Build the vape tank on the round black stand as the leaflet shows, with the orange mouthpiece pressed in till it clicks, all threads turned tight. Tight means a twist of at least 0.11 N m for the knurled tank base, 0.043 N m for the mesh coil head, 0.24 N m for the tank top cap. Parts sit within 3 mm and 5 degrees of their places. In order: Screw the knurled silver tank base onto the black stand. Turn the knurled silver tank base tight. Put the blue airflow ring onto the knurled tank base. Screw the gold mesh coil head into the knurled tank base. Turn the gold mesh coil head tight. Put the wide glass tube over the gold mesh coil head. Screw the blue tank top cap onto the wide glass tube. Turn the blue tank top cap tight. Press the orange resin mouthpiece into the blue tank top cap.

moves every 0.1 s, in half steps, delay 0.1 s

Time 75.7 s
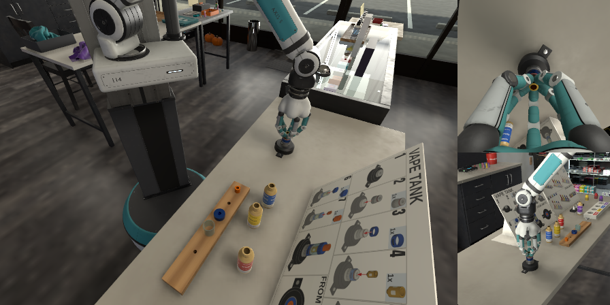C543 R554617401499600500552500415010t500486646i513496646m508510647r492510647l488496646e482485422

R498498502500604498500
R498498502500604498500
R498498502500604500500
R498498502500604500500
R498498502500606498500
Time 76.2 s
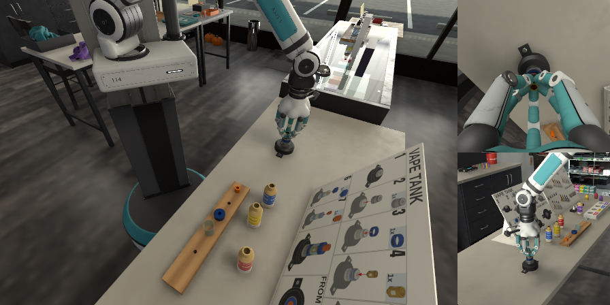C543 R554617402499600500458500409010t500487646i513496646m508510647r492510647l488496646e482485422

R498498500500606498500
R498498500500604500500
R500498500500600500500
R500498500500586498500i486504492m489487490r511488491l513505492
R498498500500566498500
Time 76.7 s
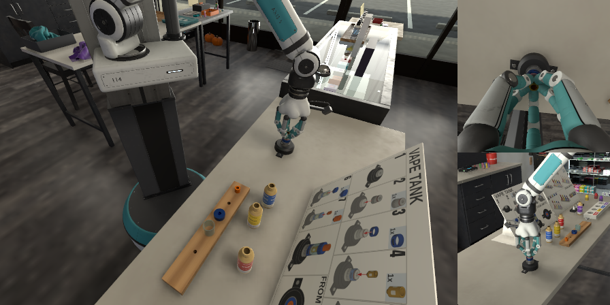C543 R554617402500600500402500482010t500487646i513496646m508510647r492510647l488496646e482485422

R498498500500538500500
hold
hold
hold
Rt500506497i493502496m494493495r505493495l507503496
R498498500500498498500t500501500i499500500m500499500r500499500l501500500
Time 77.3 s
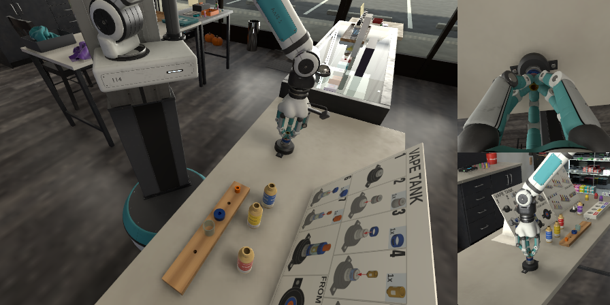C543 R554617402500600500400500505010t500487646i513496646m508510647r493511647l488496646e482485422

Rt500499500i501500500m500501500r500501500l499500500
R498498500500498500500r500501500
R498498500500496500500t500499499i501500499m500500499l499500499
R498498500500490500500t500499499m501500499r500501499
R498498500500466500500t500495500i505498500m503504499r497504499l496498499
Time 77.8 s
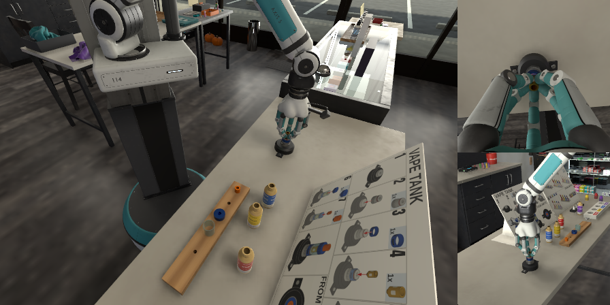C543 R554617402500600500400500502014t500485646i515496646m509512647r491513647l485496646e482485422

R498498500500438500500t500495500m505506499r496505499l495498500
R496498503500416500500m504505500
R496498503500404500500m502502500r498502500
R496496501500400500500
R498496500500400500500m499499500r500499500
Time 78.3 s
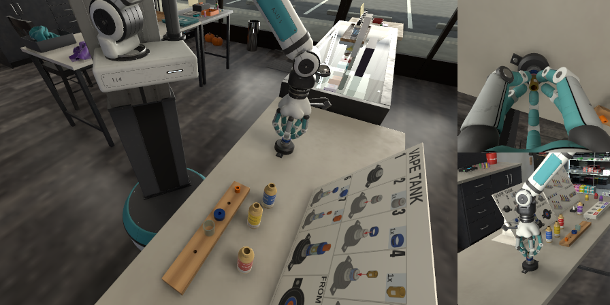C543 R554617402500600500421500438026t500480646i520494646m513517646r488517646l481494646e482485422

R498498500500398498500
R498498502500398500500
R496498501500398500500
R496498501500398500500
R496498501500398500500
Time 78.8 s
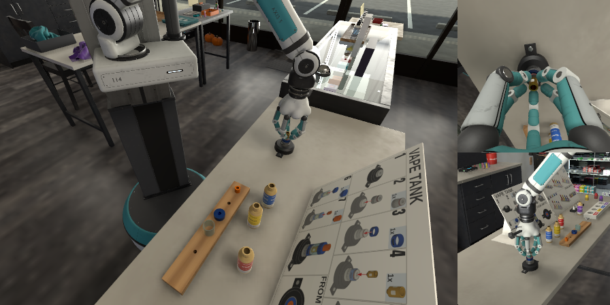C543 R554617402500600500505500400025t500480646i520494646m512516646r488516646l480494646e482485422

R498498502500398500500
R498498502500400500500
R498498500500400500500
R496498501500398500500
R496498501500398500500
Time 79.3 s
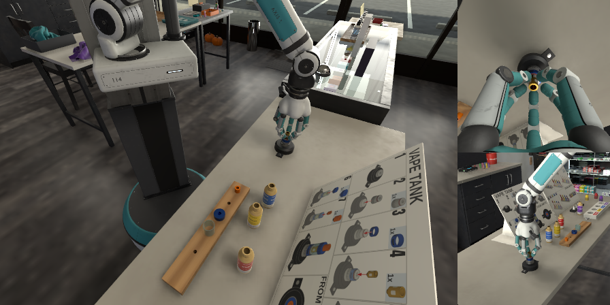C543 R554617402500600500584500447025t500480646i520494646m512516646r488516646l480494646e482485422

R498496500500398500500
R498496500500398500500
R496498501500398500500
R496498503500398500500
R498498502500398500500
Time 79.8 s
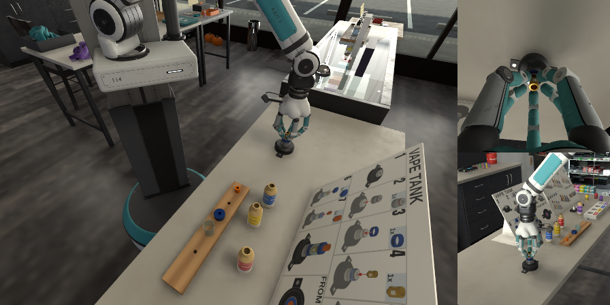C543 R554617402500600500592500539025t500480646i520494646m512516646r488516646l480494646e482485422

R498498500500400500500
R496498501500406500500
R498496500500420500500
R498496500500452498500
hold
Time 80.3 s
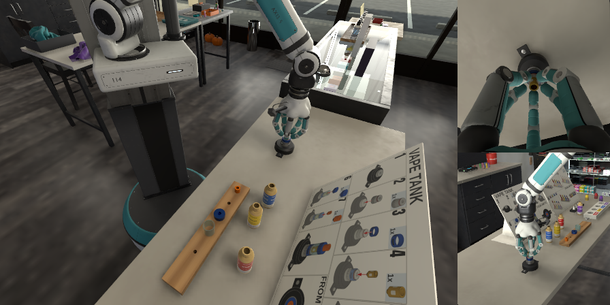C543 R554617402500600500534500594025t500480646i520494646m512516646r488516646l480494646e482485422

R496498503498498500500
hold
R498498502500500500500
R498498500
hold
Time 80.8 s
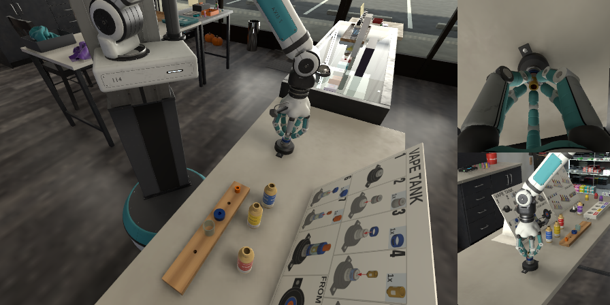C543 R555617402500600500531500595025t500480646i520494646m512516646r488516646l480494646e482485422

Rt500501500i499500500m499499500r501499500l501500500
Rt500504500i495501500m497496500r503497500l504501500
R496498501500502500500
R496498501500504500500t500504500i495501500m497496500r503496500l504501500
R498498500500506500500t500504500i495502500m497496500r503496500l504501500
R498496500500510500500t500504500i495502500m497496500r503496500l504501500
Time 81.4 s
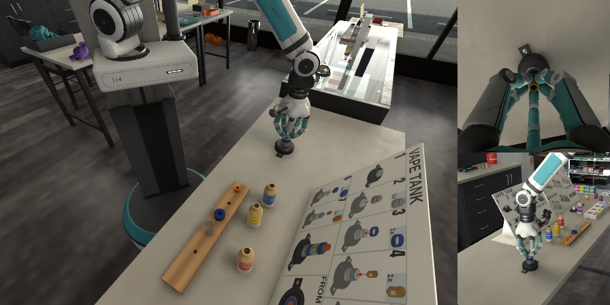C543 R554617402500600500532500595017t500484646i516495647m509513647r490514646l484495646e482485422

R498496500500520500500t500504500i495502500m500499500r503496500l504501500
R498498500500546498500t500499500i500500499m500500499r500500499l505502500
R498500502500572498500t500505497i491503495m494492495r504493495l507502496
R496498503500590500500t500510494i484506489m489486490r508487490l513504491
R496498503500598500500t500514492i478508486m486482487r512483488l518506487
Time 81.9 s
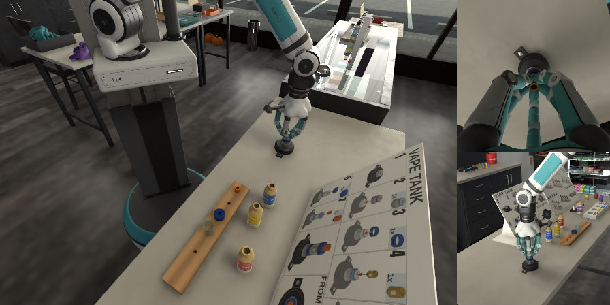C543 R554617402500600500562500578013t500486647i514495647m509512647r492512647l487496647e482485422

R498498500500602500500i480508486
R498496500500604500500i481508487
R498496500500604500500m489483488r511484488
R498496500500602500500
R498496500500602500500
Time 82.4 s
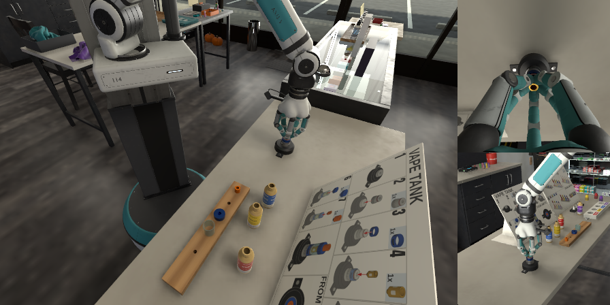C543 R554617402500600500600500495010t500487646i512495647m507511647r493511646l487496646e482485422

R498496500500604500500
R498496500500604498500
R498496500500604498500
R496496501500604500500
R498498500500602500500
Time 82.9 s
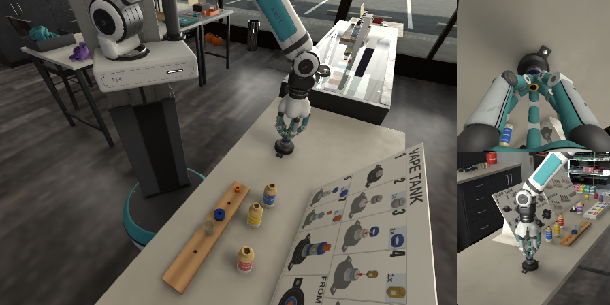C543 R554617402500600500552500415010t500487646i512495647m507510647r493511646l487496646e482485422

R498498500500602500500
R496496501500604500500
R498496500500604500500t500513492i482509487r510484488
R498496502500604500500
R498496502500600500500
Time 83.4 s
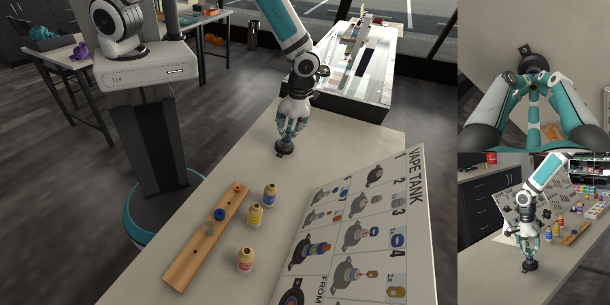C543 R554617402500600500459500409010t500487646i512495646m507510647r493511646l487496646e482485421

R498496500500590500500l519505487
R498496500500578500500t500510494i486509490m491486490r508486491l515504490
R498496500498564498500t500509495i488509492m492489492r506487492l513503492
R498496500498550498500i487509492m490489492
R498496500500536500500t500511494i485510490m488488490r505484491l516501491
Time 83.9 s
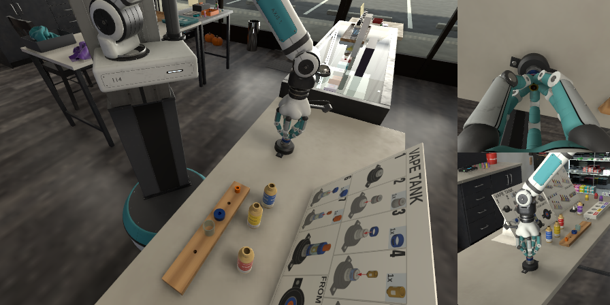C543 R554617402500600500406500465010t500487646i512495647m509509647r494512646l487497646e482485422

R498498500500524500500t500512493i483511489m486487489r506482489l518500489
Rt500513492i483511488m485487488r507480488l520499488
Ri484512488m484488488
Rl521498487
Rr507480487l521497487
R496496503500502500500t500508496i489507493m490492493r505487493l514500493
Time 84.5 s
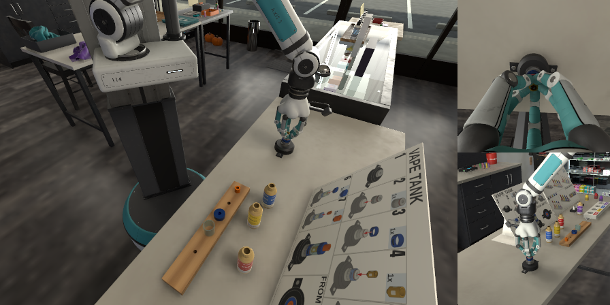C543 R554617401500600500401500483010t500487646i511495646m510508646r494512646l487498646e482485422

Rt500502499i497502499m497498499r501497499l503500499
R498498502500502500500t500499500i501500500m500501500r500501500l499500500
R498498502500504500500m500501500
Rt500499499m500501499r499500499l499499499
R496496501i501500499r499500499
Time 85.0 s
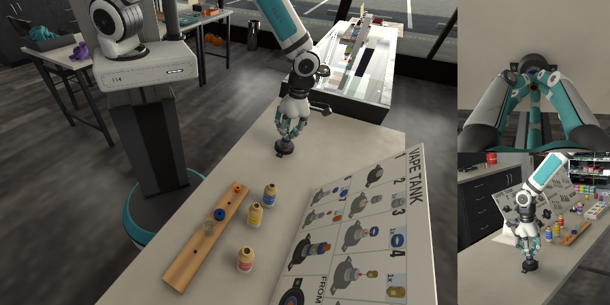C543 R554617402500600500401500485014t500486646i513493647m511510647r494514647l485499646e482485422

R496492501502502500500t500496499i504500499m501503499r497502499l497498499
R496484501t500492500i510498499m504509499r493505499l493496500
R496474499t500489501i512498500m506513499r492507500l490495501
R490462492498500498500m505510500r493507500l492495501
R478456479497494496500m502506501r496504501
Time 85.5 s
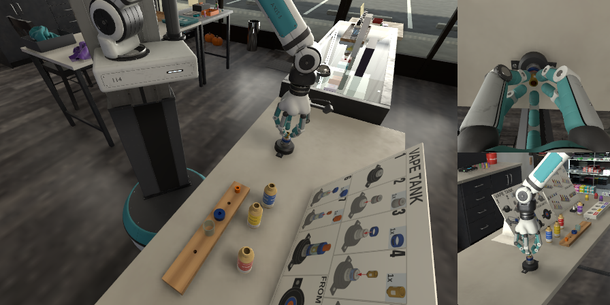C543 R554613401500600500401500486031t500476646i522492646m515518645r487519646l478494646e481483422

R458462455496484490500m500502501
R440476435493474485500
R432486425487464482500
R430492423480458481500
R430496423477456482500
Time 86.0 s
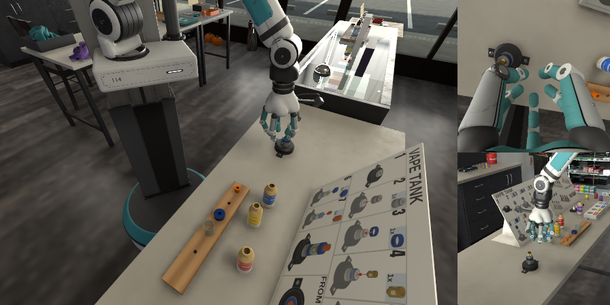C543 R541607386513599494407510464038t500474646i526491646m516522646r484522647l475492646e469472418

R430498423475458484500
R430498423474458492500
R430498423476458500500
R432498423479458508500
R432498423482458511500
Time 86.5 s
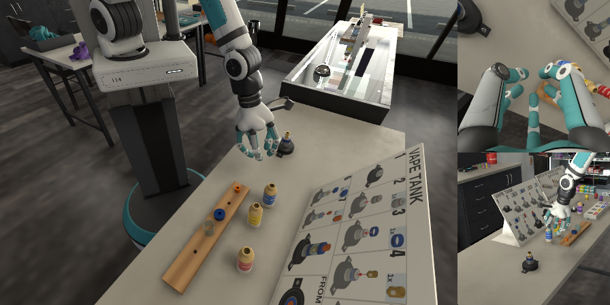C543 R523606364526595481430505428038t500474646i526491647m516522646r484522647l475492646e457466412

R431498421484458513500
R431498421484458515500
R431498421485460517500
R432498423485460517500
R432498425484460515500
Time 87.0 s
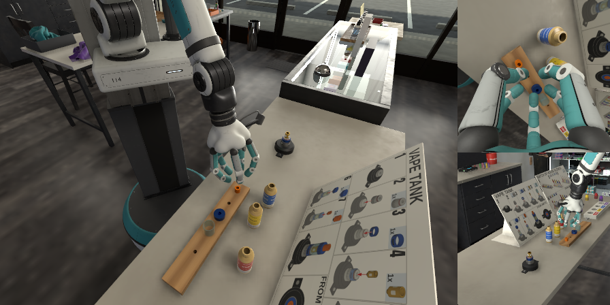C543 R505606342522595477463486408038t500473646i526491647m516522646r484522647l475492646e450466403

R434500426486462515500
R442502435488470514500
R452504445492478512500
R462506458495486509500
R470508469497492505500
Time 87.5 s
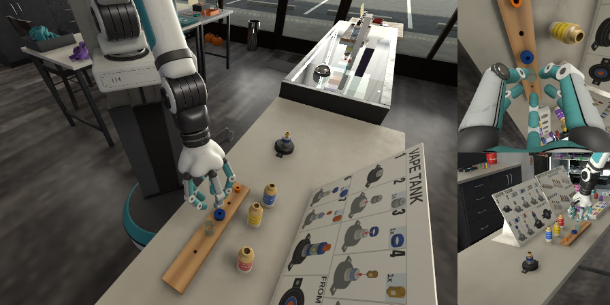C543 R490607324518595474493474404038t500473646i526491647m516522646r484522647l475492646e444468395

R480506479
R488506490498500500500
hold
hold
hold
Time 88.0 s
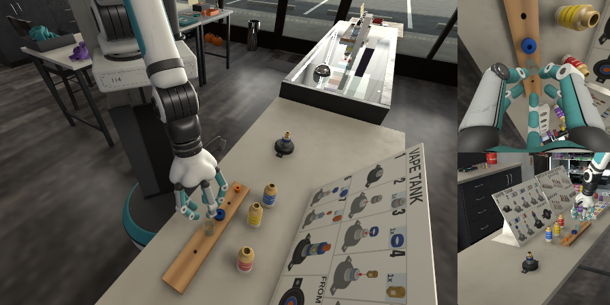C543 R487609320517595473496473404038t500473646i526491647m516522646r484522647l475492646e443470392

R499504496502500502500
R504512489507500505500
R507518484518500511500
R509524484527500516500
R507530484532500519500
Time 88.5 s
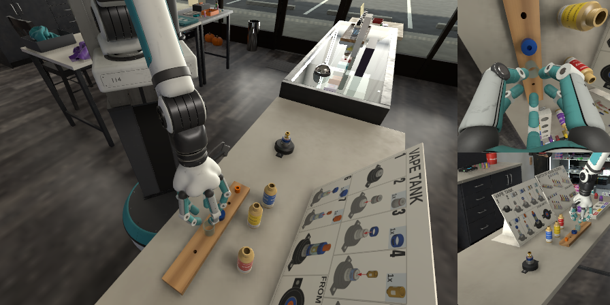C543 R489613318511598482497482402038t500473646i526491647m516522646r484522647l475492646e446474388

R506536489532500519500
R503542493520500513500
R500542498
R496532503
R496518501
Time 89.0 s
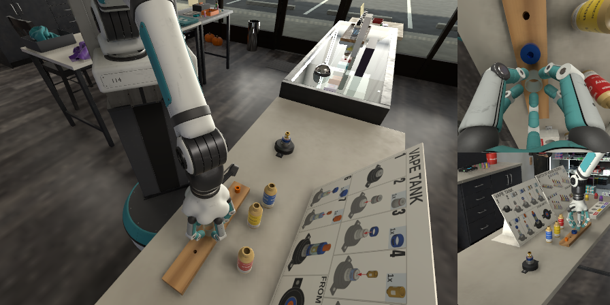C543 R490624316500600500498500400038t500473646i526491647m516522646r484522647l475492646e452488378

R498508500500500500500
hold
hold
R496498503
Rt500501500i499501500m499499500r501499500l501500500
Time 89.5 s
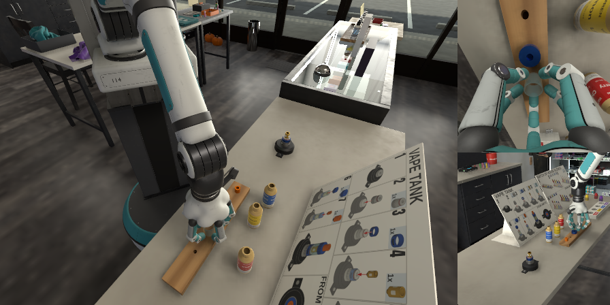C543 R490626316500600500498500400038t500473646i526491647m516522646r484522647l475492646e453490377

Rt500505500i496502500m497496500r503496500l504501500
hold
Rt500505500i495501500m497496500r503496500l504501500
Rt500504500i495501500m497496500r503496500l504501500
Rt500500501m497496500l504501500
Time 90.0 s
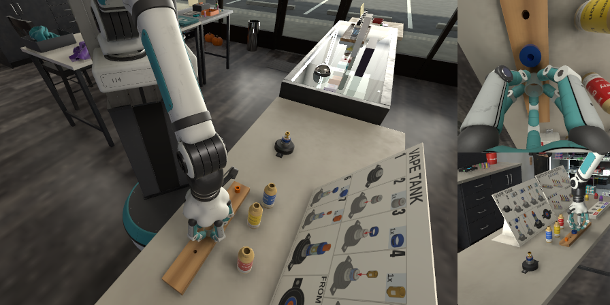C543 R490626316500600500498500400029t500478647i522493647m513519647r487518647l478493646e453490377

Rt500502499i497501498m498497498r502497498l503501499
Rt500506496i493503495m495493495r505493495l507502496
Rt500510495i489504493m493490493r508490493l511504494
hold
R498496500t500508496l509503495
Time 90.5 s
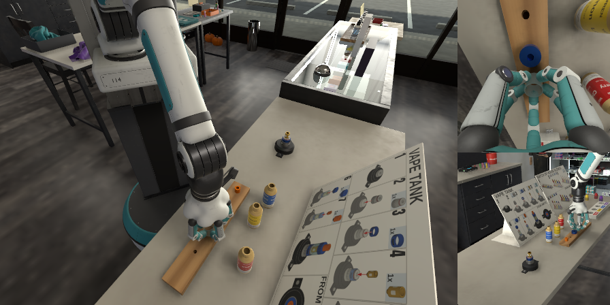C543 R490626316500600500498500400025t500480646i520493646m512517646r488517646l480494646e453490377

R498488500
R498476500i490503495
R498458502
R501442508498496498500
R517434529493484495500
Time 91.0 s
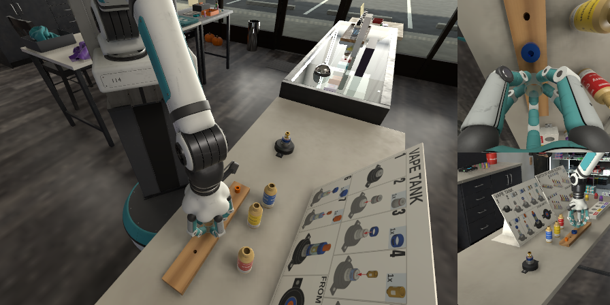C543 R490619316500600500499500400025t500480646i520493646m513517646r488517646l481494646e452487379

R534438553489470494500
R549454569484456491500
R554472578480446489500
R555484582478442490500
R557492583478442490500
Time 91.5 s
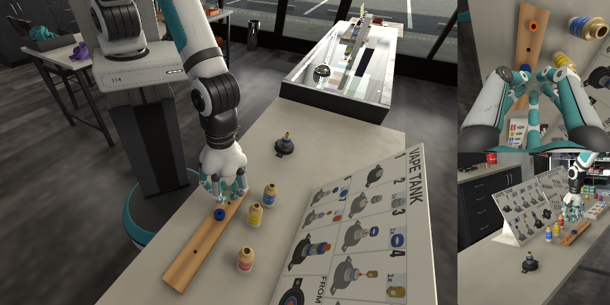C543 R502607332510599487535484407025t500480646i520493646m513517646r488517646l481494646e451473393

R557498583480442491500
R558498585483442495500
R560498585486442498500
R562498585488442502500
R562498585493442507500i491504496m492492494
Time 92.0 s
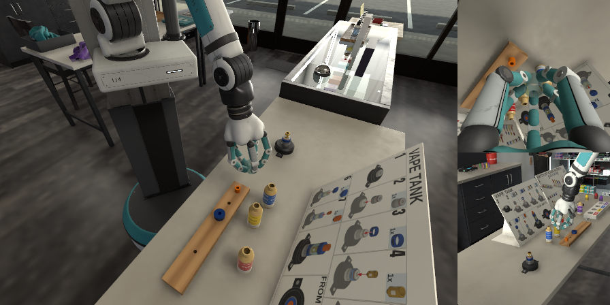C543 R519607355524595480576469443025t500480646i520493646m513517646r488517646l481494646e454467406

R562498585496442511500
R561498583499442516500
R561496583503444520500
R561498583506444523500
R561498581506444523500
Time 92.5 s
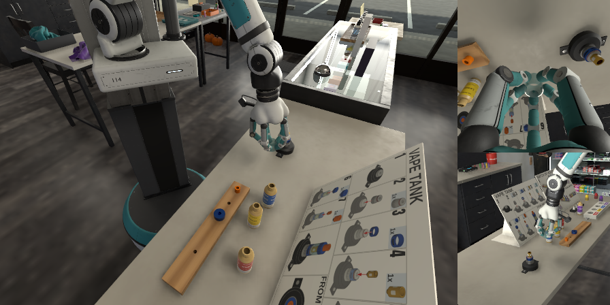C543 R536607378518598490598481492025t500480646i520494646m512517646r488517646l481494646e463469414

R560500579506444523500
R558502577506448521500
R551506572505462515500
R543512561504476510500
R525524538
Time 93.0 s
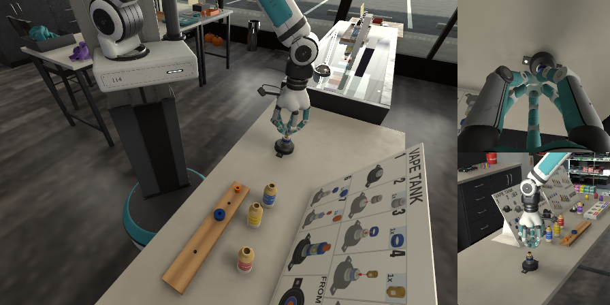C543 R552608398501600499594500535025t500480646i520494646m512517646r488517646l481494646e476478421

R509534515502498500500
R500528502
R498518500i491503496m494491495
hold
R496500503
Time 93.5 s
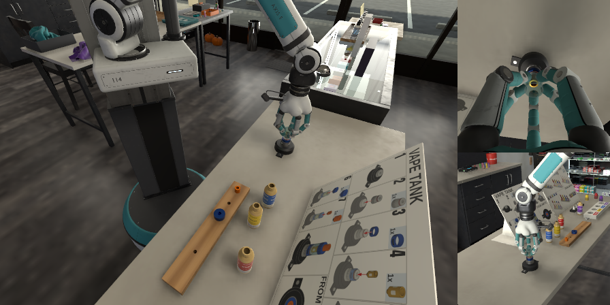C543 R554615402500600500593500538025t500480646i520494646m512517646r488517646l481494646e481483422

hold
hold
R496500501
R496504499500498500500
R496504499500496500500
R498504500500492500500
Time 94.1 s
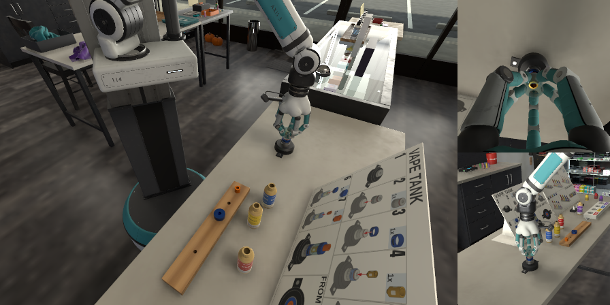C543 R554616402500600500592500538025t500480646i520494646m513517646r488517646l481494645e482484422

R498502502500488500500
R498502502500484500500
R496502501500484498500
R496502501500486498500
R496500501500492500500
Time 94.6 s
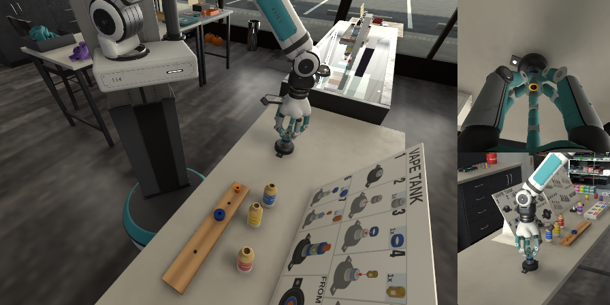C543 R554617402500600500588500548025t500480646i520494646m513517646r488517646l481494645e482485422

Ri490503495m493491495r509491494
hold
hold
Rt500504498i495501498m496495497r504495497l504502498
Rt500499500i500501500m499500500r500499500l500499500
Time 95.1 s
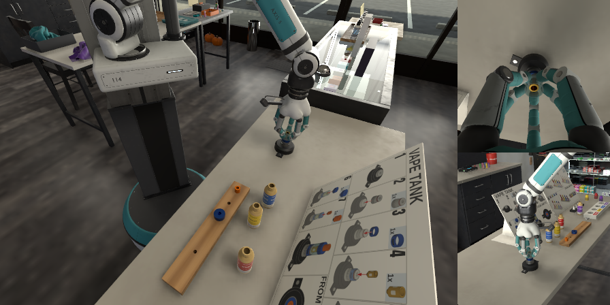C543 R554618402500600500586500551025t500480646i520493646m513517646r488517646l481494645e482485422

R498498500500502500500i501500500m500501500r499500500
Rm500501500r499501500l499500500
R498500500500502500500t500499500i501500500m501501500l499500500
Ri501500500r499501500
Rt500496500i504499500m503503500r498503500l496499500
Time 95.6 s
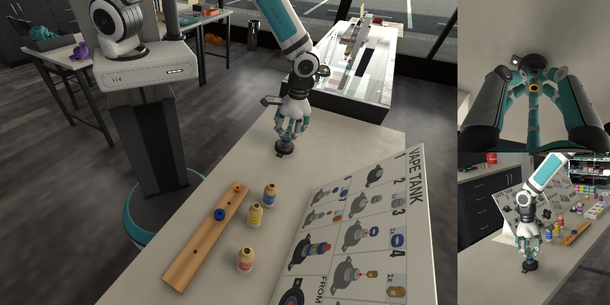C543 R554618401500600500586500550029t500478646i522493646m514519646r487518646l479493646e482485421

hold
R496496503t500497500m502502500r498503500l497499500
Rt500498500
Rm500501500l499499500
R498488500t500499500l499499501
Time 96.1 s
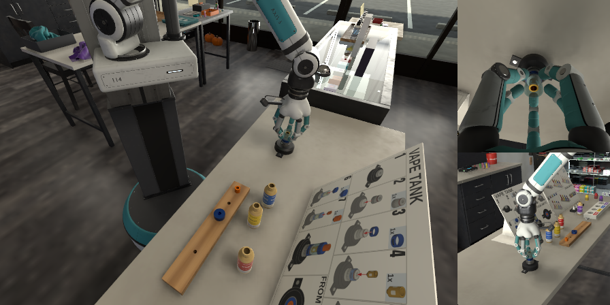C543 R554618402500600500586500550037t500474646i525492646m516521646r484522647l476492646e482485422

R496476499i501500500
R490460492
R480452481497498496500l499500500
R460460458496488490500
R441478439493480485500
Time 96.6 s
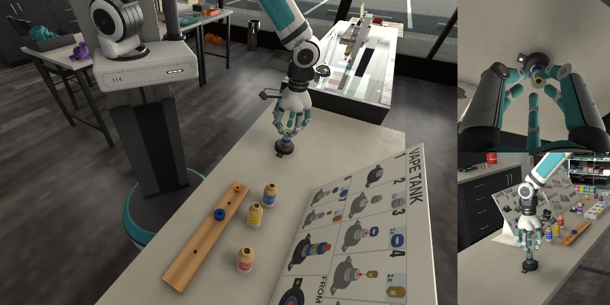C543 R552609398502600499586499552038t500473646i526492646m516522646r484522647l474491647e478480422

R435490432489474482500
R438496434484472480500
R438498438482472481500
R438498438481472483500
R435498432478470490500
